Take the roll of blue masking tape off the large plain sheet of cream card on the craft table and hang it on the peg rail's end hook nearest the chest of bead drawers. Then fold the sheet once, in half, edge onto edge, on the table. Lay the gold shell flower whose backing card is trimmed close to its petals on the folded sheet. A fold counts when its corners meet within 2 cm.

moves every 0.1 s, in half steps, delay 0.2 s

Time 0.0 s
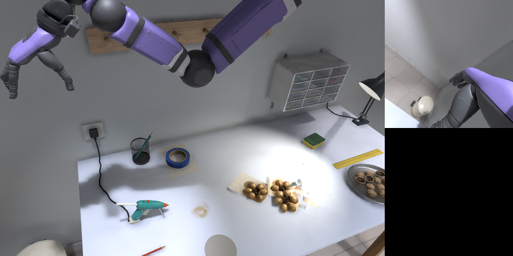C539 R422578375500600500407501463093t515490622i521603619m504605623r487605619l472601598e508578409

hold
R500502500
R501508502
R501522506499504498500
R502536512497506499500
R505550518497506499500
R509564520497508499500
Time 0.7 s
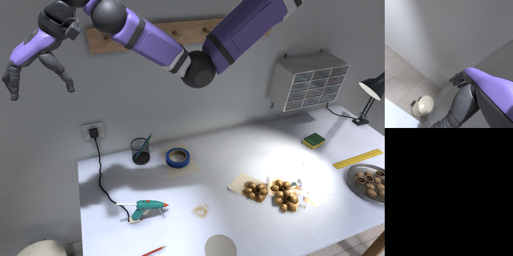C539 R422580376501600500407501464093t515490622i521603619m504605623r487605619l472601598e509579410

R510574527497512499500
R515586533496514497500
R521594539495516498500
R527602542496516500500
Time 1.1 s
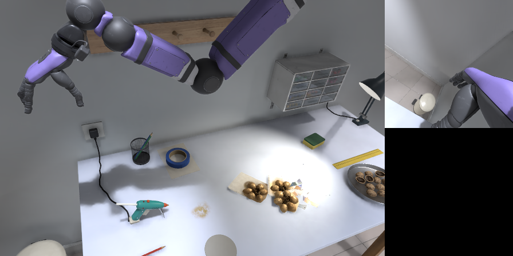C539 R424595381502600497404501472093t515490622i521603619m504605623r487605619l472602598e518588415

R534608550497518499500
R541612555497518499500
R548612560499520498500
R557610565499520498500
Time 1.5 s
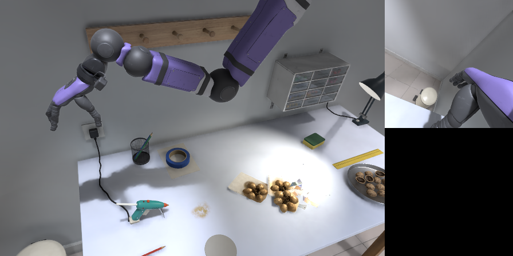C539 R430615389502600494402501482093t515490622i521603619m504605623r487605619l472602598e529596419

R563606564500520500500
R571604569500522500500
R576596566503522501500
R580588568504520500500
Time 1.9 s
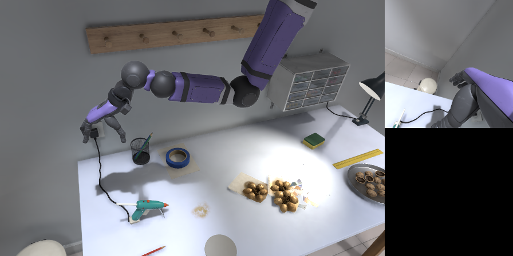C539 R442639403502600493400502497093t515490622i521603619m504605623r487605619l472602598e548604426

R581578563504518500500
R580570561503518501500
R580560557504516500500
R576550552504514500500
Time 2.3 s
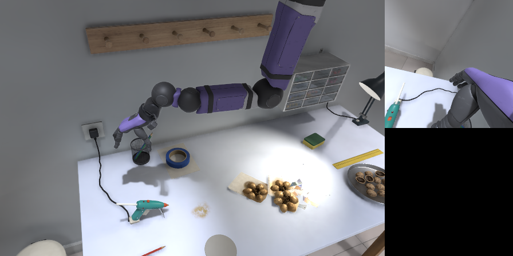C539 R459658417501600495401502513093t515490622i521603619m504605623r487605619l472602598e568608432

R569542545505512502500
R562534539504510500500
R551526532504508500500
R538520525503508501500
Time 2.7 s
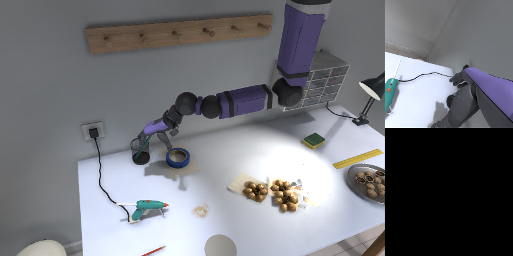C539 R476670429500600498403501524093t515490622i521603619m504605623r487605619l472602598e584607435

R530514518
R517506511502502499500
R506502503
hold
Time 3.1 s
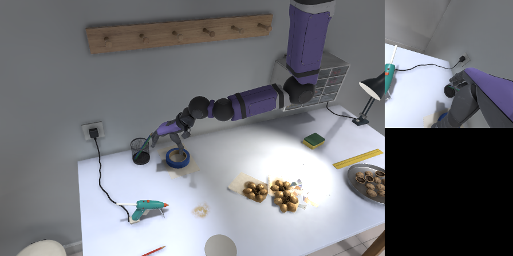C539 R485674435500600499404500529093t515490622i521603619m504605623r487605619l472602598e593605436

hold
R500500500
hold
B501500494
B504500483
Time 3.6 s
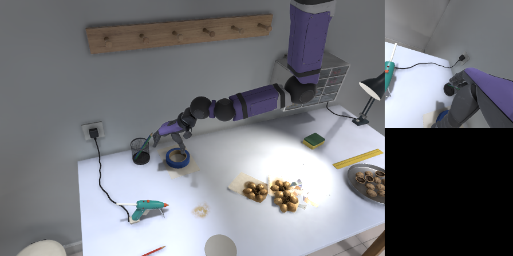C539 R486675435500600500404500529093t515490622i521603619m504605623r487605619l472602598e593605436

B507500470
B509500457
B511500446
B514501438
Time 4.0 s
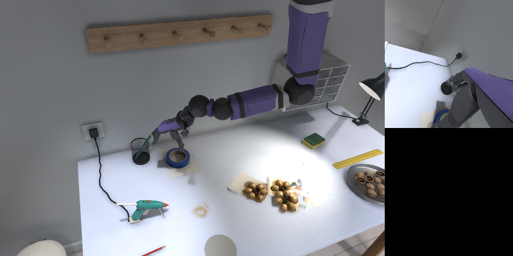C539 R485675440500600500406500535093t515490622i521603619m504605623r487605619l472602598e592605435

B516502432
B516503427
B516504424
B516504425
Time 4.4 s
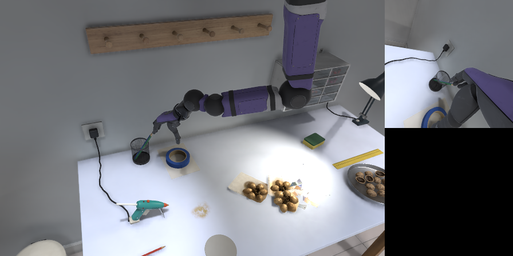C539 R482674454500600500415500553093t515490622i521603619m504605623r487605619l472602598e587605429

B515505428
B513506433
B512506441
B510505451
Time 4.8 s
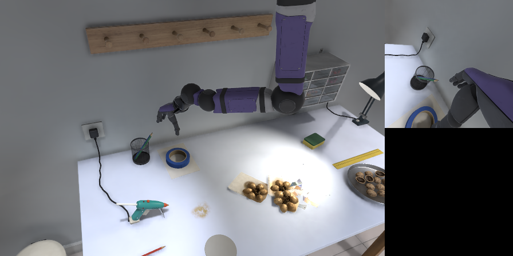C539 R483674469500600500429500570093t515490622i521603619m504605623r487605619l472602598e579605422

B507504461
B504503473
B502502487
hold
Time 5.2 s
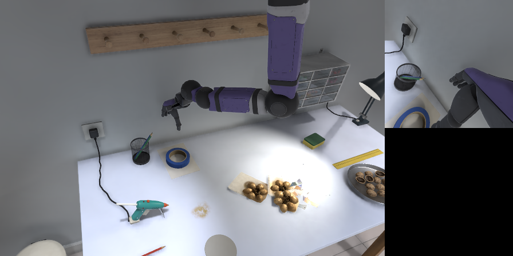C539 R486674478500600500439500580093t515490622i521603619m504605623r487605619l472602598e573605417

hold
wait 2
R500502500
R500512500e500512500
R500528500e500528500
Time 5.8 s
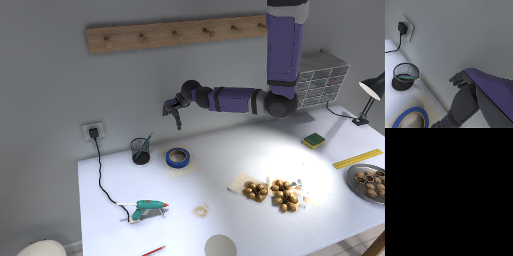C539 R486675479500600500440500580093t515490622i521603619m504605623r487605619l472602598e573605416

R500542500e500540500
R500548500e500542500
R500546500e500542500
R500538500e500542500
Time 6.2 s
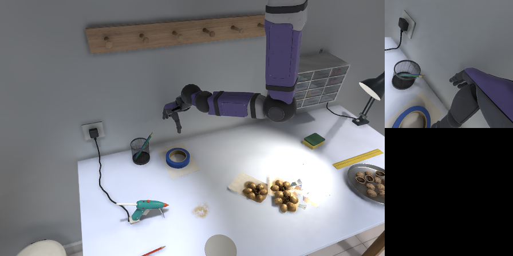C539 R486680479500600500440500580093t515490622i521603619m504605623r487605619l472602598e572610416

R500524500e503534499
hold
hold
hold
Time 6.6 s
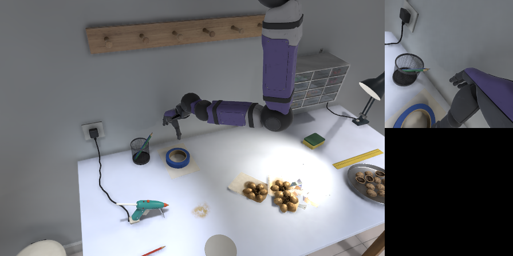C539 R486689479500600500440500580093t515490622i521603619m504605623r487605619l472602598e573619416

hold
hold
R500506500t500507500i500493502m500492500r500493500l500495503
R500516500t500512500i500489503m500488500r500488500l500492504
R503534499t500511500m500488500r500489500l500491504
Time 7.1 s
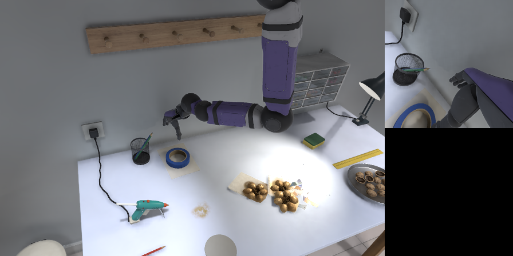C539 R486689479500600500440500580093t515490622i521603619m504605623r487605619l472602598e573619416

R504552497t500511500i500492502m500488500r500490500l501491504
R504564497t500512500i500490501m500488500r500489500
R504568497t500510500i500483501m500488500r500489500l500494502
R504568497t500508500m500488500r500490500l500491503
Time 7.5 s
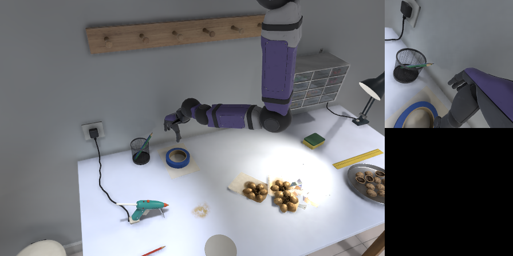C539 R486696478500600500440500580075t515503622i521592622m504591623r488593620l472592603e571620416

R503562499t500506500i500495500m500495500r500490500l500491502
R501550498500498500500t500505500i500497500m500495500r500495500l500492502
R501540498t500506500r500496500l500498501
R500532500t500499500i500496500l500498501
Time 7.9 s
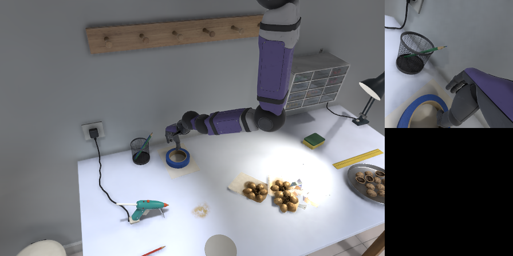C539 R487710478500600500440500580049t515514622i521577623m504577623r488579620l472582606e567620418

R500526500t501511498i500491499m500495499
R500518500t500502500i499500500m500500499
R500510500i500502500m500501500
R500504500
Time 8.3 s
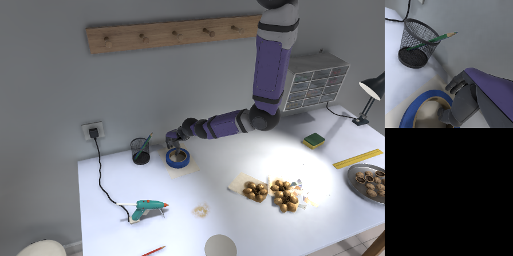C539 R487718478500600500440500580040t515519622i521573623m504574623r488576620l472578607e564621420

hold
hold
Rt500505500i500496500m500496500r500495500l500495501
Rt500506500i500495500m500495500r500494500l500494501
Ri500495500m500495500r500494500
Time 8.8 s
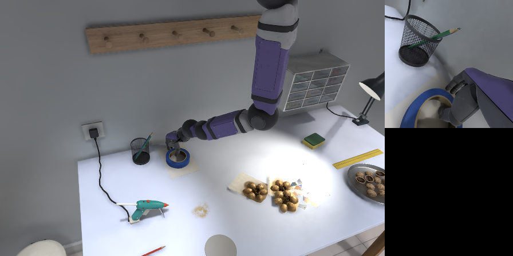C539 R487719478500600500440500580040t515520622i521575623m504575623r488576620l472578607e563621420

Rt500505500i500495500m500495500r500493500l501497500
Rt500505500i500495500m500495500r500493500
Rt500505500i500495500m500495500r500493499l500498500
Rt500505500i500495500m500495500r500493499l500497500
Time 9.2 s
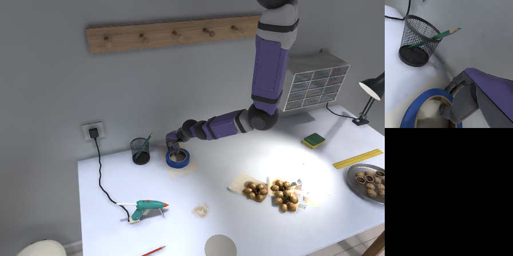C539 R487719478500600500440500580028t515526622i521569623m504569623r488568620l472571608e563621420

Rt500505500i500494499m500495500r500494500l500497500
Rt500505500i500494499m500495500
Rt500505500m500495500r500496500l500497500
Rt500501499i500502500m500499500r500499500l500494500
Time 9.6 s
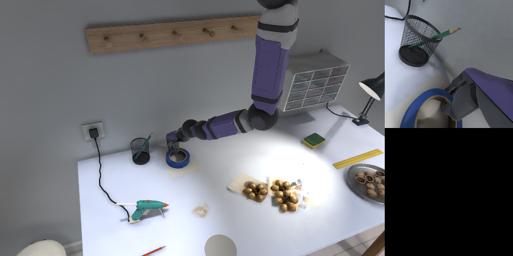C539 R487719478500600500440500580016t515532622i521563623m504563623r488559619l473568608e563621420

Rt501514494i499495499m500497498l500492500
Rt503527487i499488496m500493496
Rt505534482i499481494m501489495
Rt504531483
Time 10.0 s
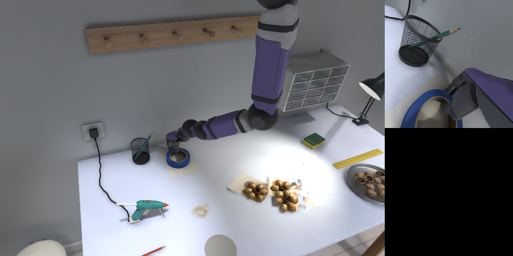C539 R487719478500600500440500580012t515535622i521562623m504562623r488557620l472561608e563621420

Ri499480493m501488495l500499500
Rt504530484
hold
hold
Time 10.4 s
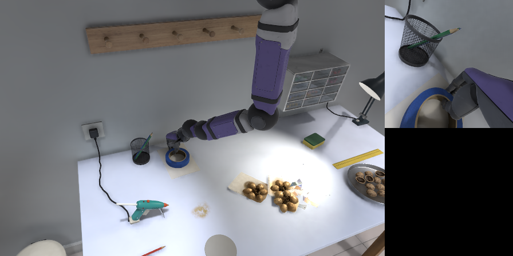C539 R487719478500600500440500580010t516537621i520562623m505562623r488557620l472559608e563621420

R500494500
R502486501
R505470503501500503500
R511456505499502506500
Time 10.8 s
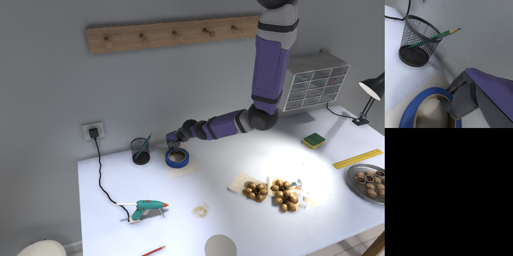C539 R487719478500600500440500580010t516537621i519562622m504561623r488557620l472559608e563621420

R527448513497502512500
R542444520497500516500
R551454519498500519500
R545468517499502517500t502529484i501479493
